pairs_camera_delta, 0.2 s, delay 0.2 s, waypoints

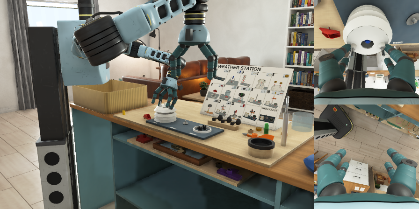R 104 -90 809, 1 97 24, 90 9 -43, 91, tips 18 -53 131, 19 53 131, -19 54 131, -19 -54 131. L 28 -2 1384, -33 94 -7, 63 17 -76, 71, tips 18 46 131, 19 -42 131, -19 -53 131, -19 53 131. Base. Camera 1292, -2 -97 -23

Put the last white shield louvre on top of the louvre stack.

R: position x=+0 y=+0 z=+0 rotation rx=+0.1 ry=+0.3 rz=-0.2 grip=+1 index index_x=+0 index_y=+0 index_z=+0 middle middle_x=+0 middle_y=+0 middle_z=+0 ring ring_x=+0 ring_y=+0 ring_z=+0 | L: position x=+1 y=+7 z=+2 rotation rx=+0.1 ry=-0.1 rz=-0.2 grip=-4 thumb thumb_x=+0 thumb_y=-1 thumb_z=+0 index index_x=+0 index_y=+1 index_z=+0 middle middle_x=+0 middle_y=+0 middle_z=+0 ring ring_x=+0 ring_y=+0 ring_z=+0 | base forward=+0 left=+0 turn_left=-0.1
